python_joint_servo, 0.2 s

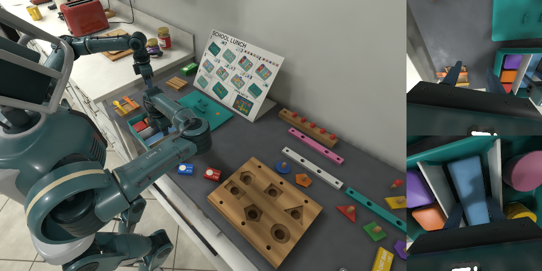R joints 89 1 -100 90 -90 80 88, 385 84 23, 0 1 -100, 2 -100 -1, 54. L joints 98 59 -93 101 95 -94 -151, 460 299 127, -1 0 -100, -22 -97 0, 56. Torso joints 374. Base. Camera 139 -553 730, 39 54 -74, 79 -62 -3
right.servo_j([1.559, 0.013, -1.741, 1.562, -1.578, 1.391, 1.535])
right.gripper.move(0.054)
left.servo_j([1.716, 1.026, -1.615, 1.759, 1.660, -1.642, -2.632])
left.gripper.move(0.056)
torso.move(0.374)
base.move(0.000, 0.000, 0.000)

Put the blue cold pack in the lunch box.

right.servo_j([1.554, 0.013, -1.744, 1.558, -1.581, 1.384, 1.530])
right.gripper.move(0.046)
left.servo_j([1.715, 1.026, -1.615, 1.757, 1.660, -1.642, -2.634])
